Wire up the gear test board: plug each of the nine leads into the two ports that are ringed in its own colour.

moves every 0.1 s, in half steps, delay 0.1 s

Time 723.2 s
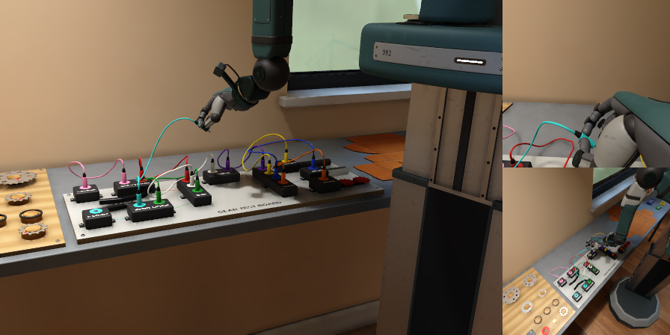C518 R470571533437577495486496599000t518536606i521554608m506546562e513446500

B561500500
B566500499
B570500499
B571500499
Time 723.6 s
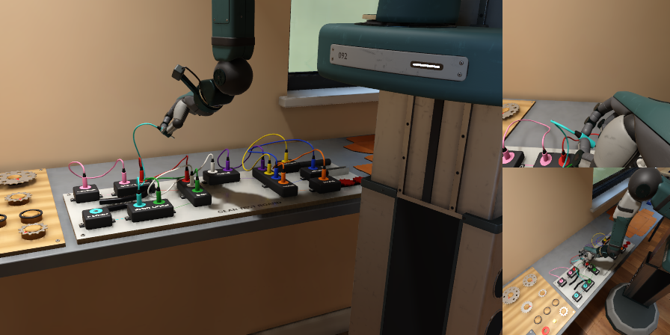C518 R450571517437577495486496599000t518536606i521554608m506546562e492446484

B571500500
Rt502507497m500499501 B571500500
B568500499
B565500499
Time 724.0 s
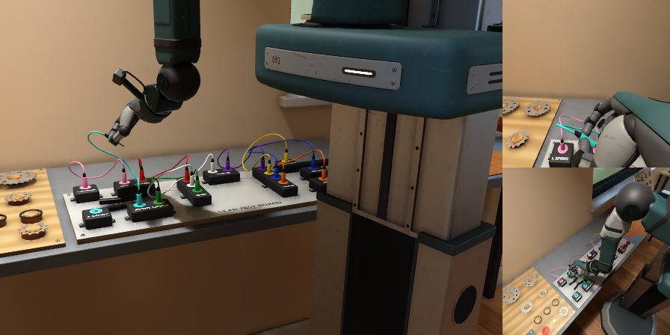C518 R429571500437577495486495599000t518536606i521554608m506545562e475446470

B560500499
B554500500
B547500500
B539500500
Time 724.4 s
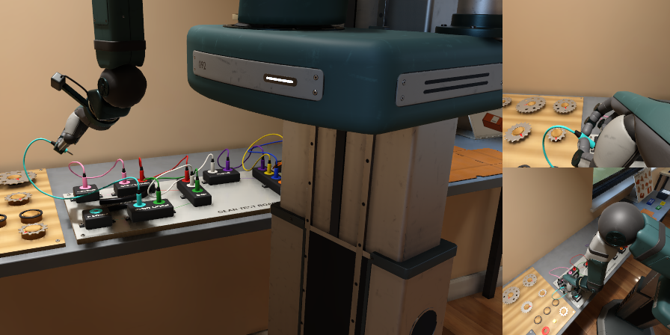C518 R407571483437577495487495599000t518536606i521554608m506545563e451446451

B530500500
B521500500
B512500500
hold
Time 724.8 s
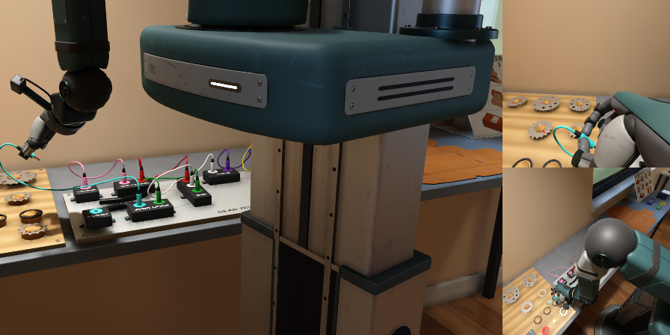C518 R398571476437577495487495599000t518536606i521554608m506545563e443446445

hold
hold
hold
hold
